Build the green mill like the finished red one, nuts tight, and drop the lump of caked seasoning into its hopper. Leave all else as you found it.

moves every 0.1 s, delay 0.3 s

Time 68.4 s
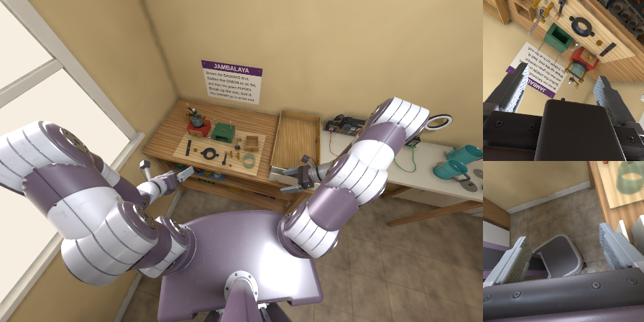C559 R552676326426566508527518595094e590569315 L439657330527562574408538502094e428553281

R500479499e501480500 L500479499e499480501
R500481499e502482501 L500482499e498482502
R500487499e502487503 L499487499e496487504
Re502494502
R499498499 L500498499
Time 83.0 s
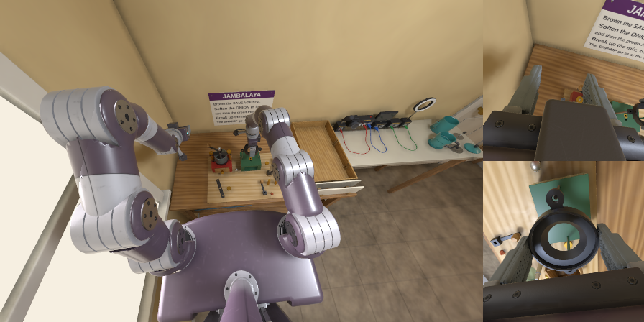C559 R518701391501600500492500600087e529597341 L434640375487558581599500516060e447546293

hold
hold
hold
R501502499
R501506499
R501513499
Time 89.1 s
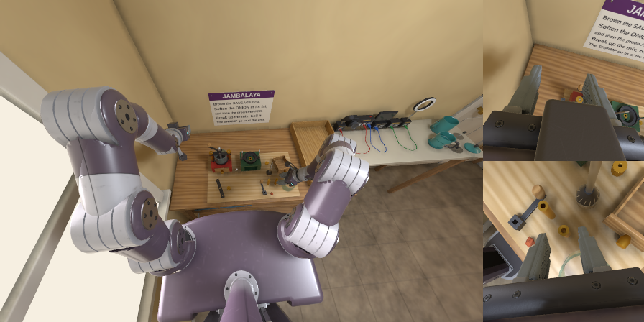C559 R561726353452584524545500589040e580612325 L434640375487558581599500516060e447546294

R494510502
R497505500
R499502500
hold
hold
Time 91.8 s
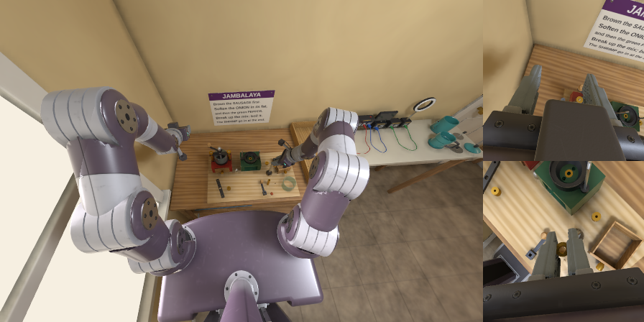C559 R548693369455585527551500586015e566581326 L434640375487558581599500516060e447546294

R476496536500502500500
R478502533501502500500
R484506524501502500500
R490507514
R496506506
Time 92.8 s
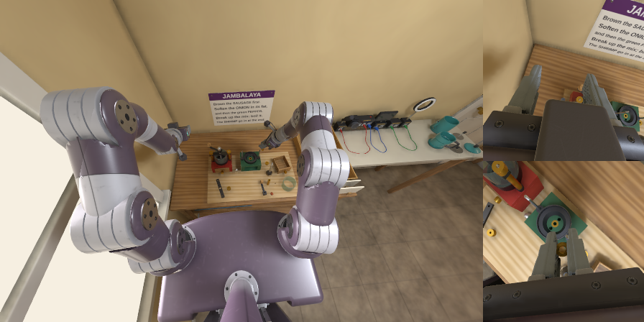C559 R533690391455585529555500584015e554585334 L434640375487558581599500516060e447546293

hold
R498499500
R495500503
R492502505
R490504505501500499500
R493506503
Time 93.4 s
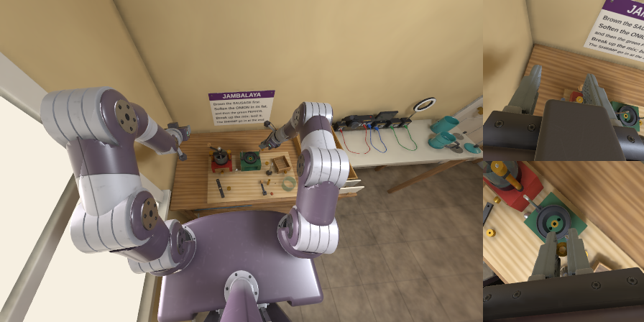C559 R533690392455585529555500584015e554585335 L434640375487558581599500516060e447546294

R497506501
R500506499
R501505499
R501503499
R500502499
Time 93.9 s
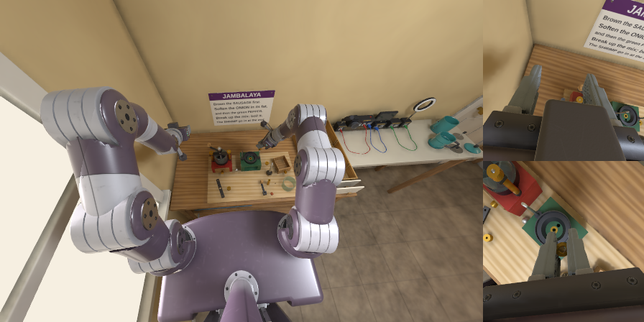C559 R530694394456585529555499584015e552589336 L434640375487558581599500516060e447546293

hold
hold
hold
R500502498
R500507498
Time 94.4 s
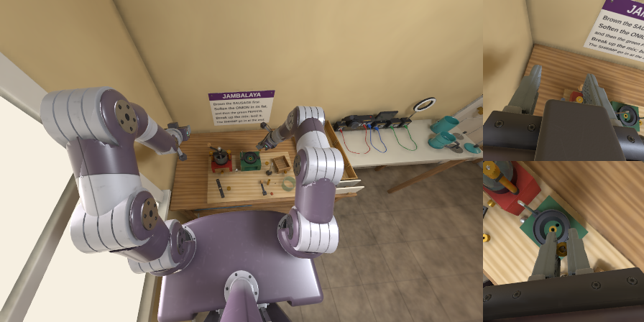C559 R530696394456585530555499584015e552590336 L434640375487558581599500516060e447546293

R500513498
R500518499
R500522499
R500523499
R500523499
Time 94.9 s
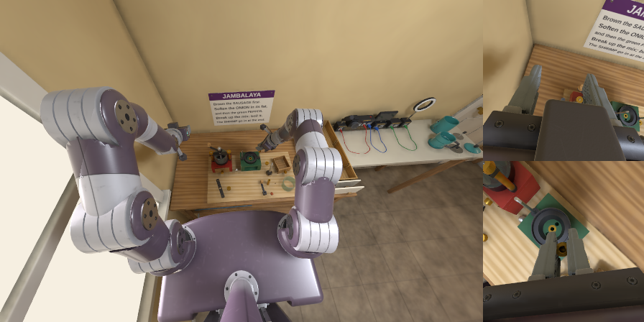C559 R530701394456585529555499584015e552595337 L434640375487558581599500516060e447546294

R500522499
R500518498
R500512498
R500507499
R500503499
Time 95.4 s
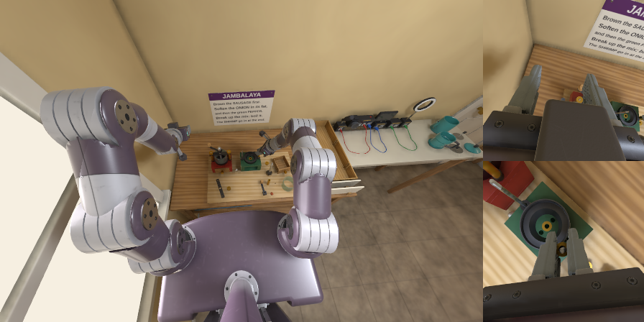C559 R530713394456585529555499584015e552606339 L434640375487558581599500516060e447546293

hold
hold
R500500499500500500514
hold
R500499499
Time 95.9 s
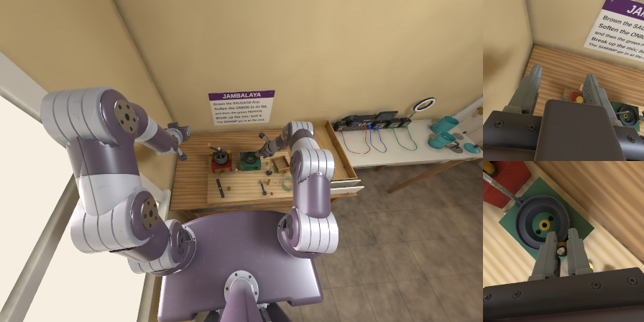C559 R530716394456585530555499584015e552608339 L434640375487558581599500516060e447546294

hold
R500495498
R500490498
R500480499
R500469499500499500503
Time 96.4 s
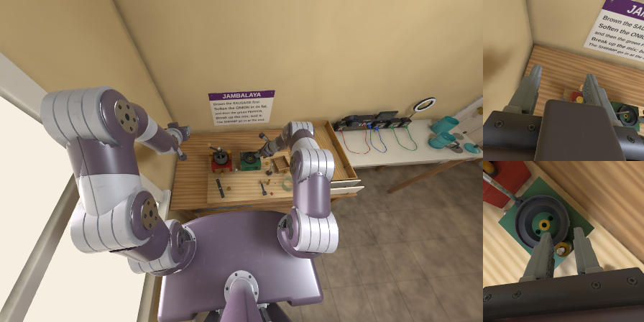C559 R530715394456585530555499584029e552608339 L434640375487558581599500516060e447546293

R501463495500498500504
R503464488500498500500
R508471478499497500500
R512483468499496500500
R516492459500495500504
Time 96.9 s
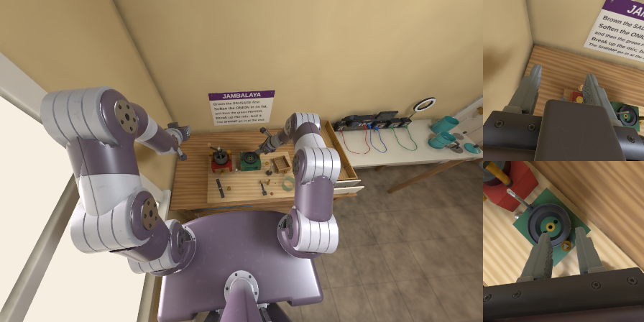C559 R530700392456585529553499585033e553593336 L434640375487558581599500516060e447546293

R518497454500495500500
R518500453499495501500
R518503454499495501500
R517511459499495500500
R516521466499495500500
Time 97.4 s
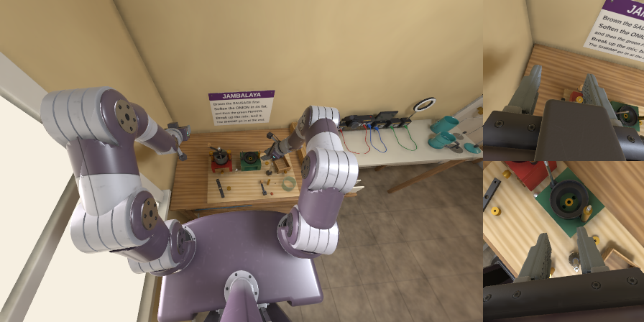C559 R538696372453585526547499588037e560584328 L434640375487558581599500516060e447546294

R514532473499495500503
R513540480500495500500
R513542484500495499500
R512539487500496499500
R509532489500497500500
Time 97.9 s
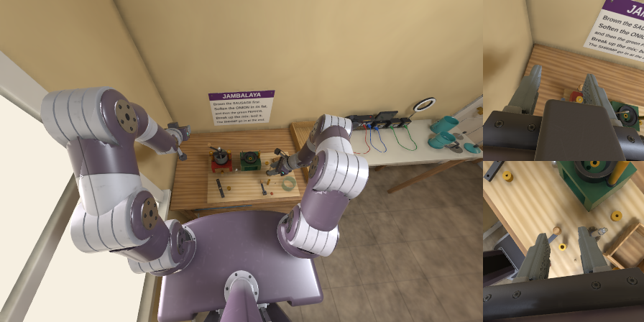C559 R546709356451585521538500592040e569594326 L434640375487558581599500516060e447546294

R506521492
R504511495500499499500
hold
hold
R499499499
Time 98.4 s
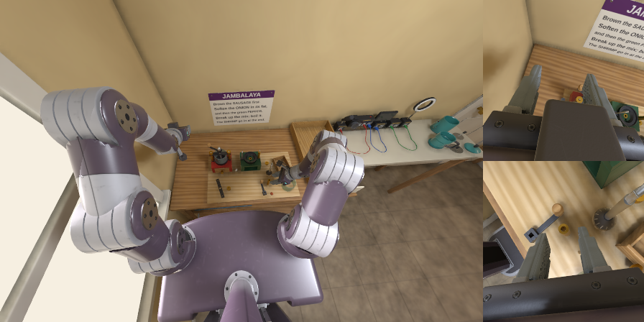C559 R551724351450585518533500594040e573607326 L434640375487558581599500516060e447546294

hold
R498501499
R496505500
R493511502
R489517504
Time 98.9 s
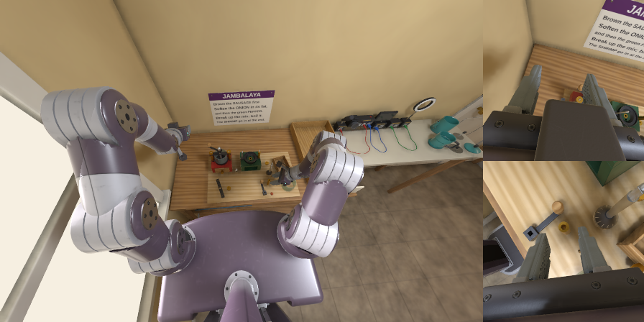C559 R551724351450585518533500594040e573608326 L434640375487558581599500516060e447546294

R488520504
R489518504
R492513502
R495507500
R497503500
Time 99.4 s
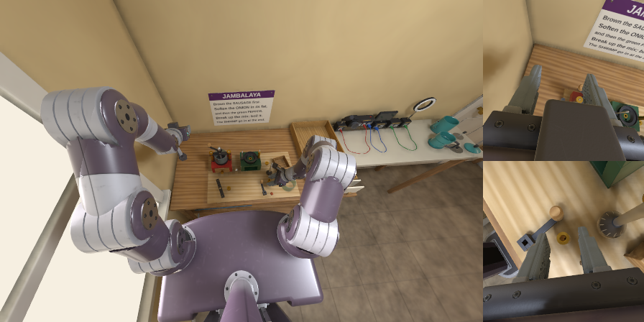C559 R546733354450585517533500594040e569617328 L434640375487558581599500516060e447546294

hold
hold
R500499499500500500466
hold
hold
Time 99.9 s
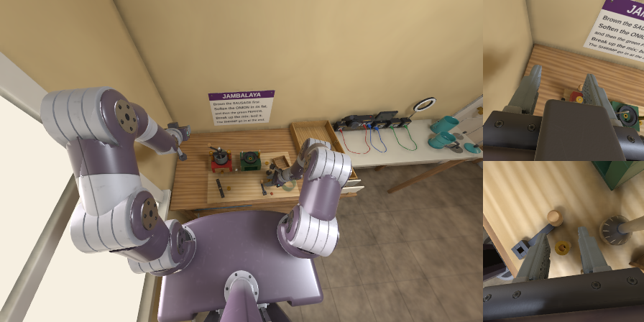C559 R544735354450585518533500594040e568619328 L434640375487558581599500516060e447546294

hold
hold
hold
R500496498
R500492499
